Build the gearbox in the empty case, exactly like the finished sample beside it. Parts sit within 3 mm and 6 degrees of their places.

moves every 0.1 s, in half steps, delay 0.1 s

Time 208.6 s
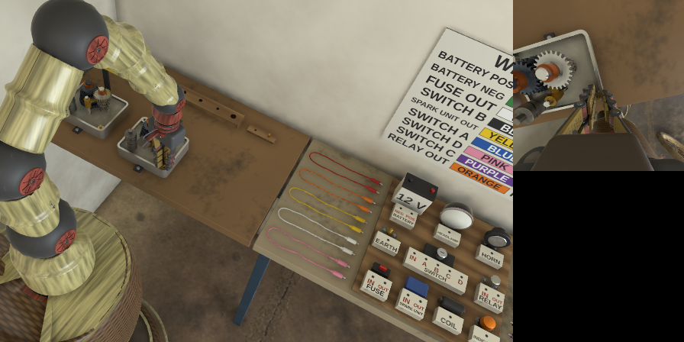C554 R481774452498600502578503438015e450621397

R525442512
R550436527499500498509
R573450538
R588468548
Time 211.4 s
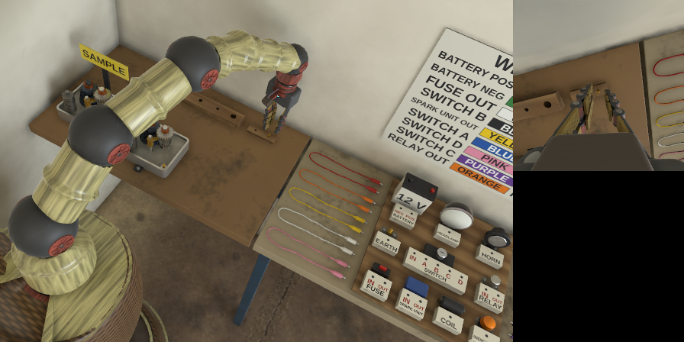C554 R561773497500600500578500438024e495658429

hold
hold
R497504499
R498514501
R497528499
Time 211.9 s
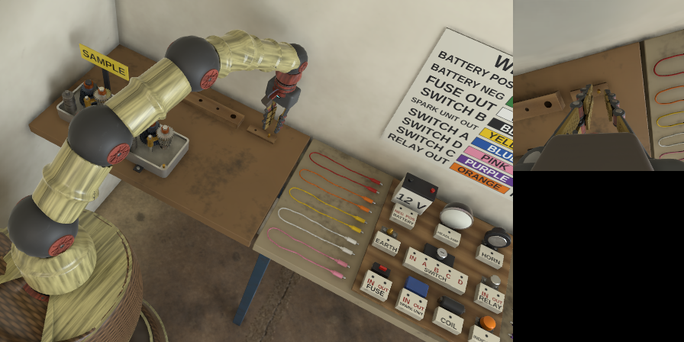C554 R561774497500600500578500438024e495659429

R499534498
R499530498
R497520499
R497508499
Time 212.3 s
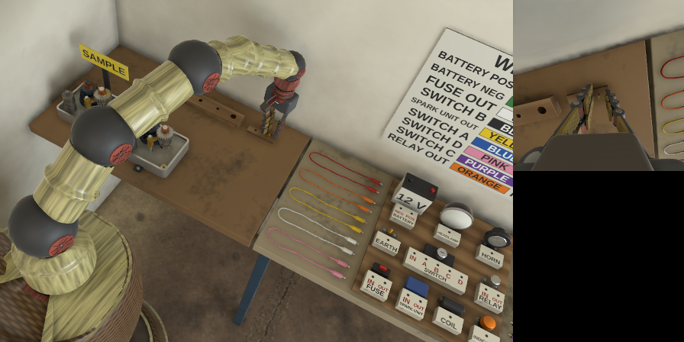C554 R561781498500600500578500438024e496662430

hold
hold
R497496499500500500476
hold
hold
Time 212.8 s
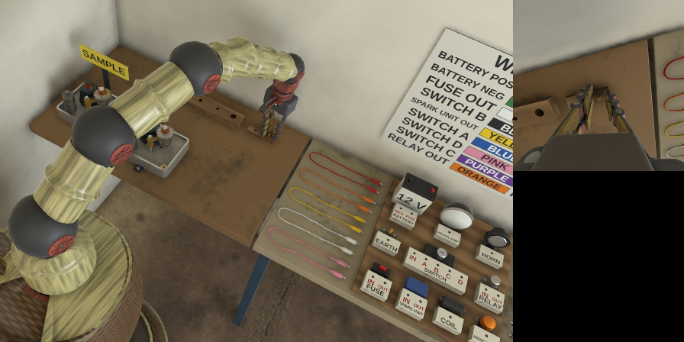C554 R561782498500600500578500438024e496663430

hold
hold
hold
hold
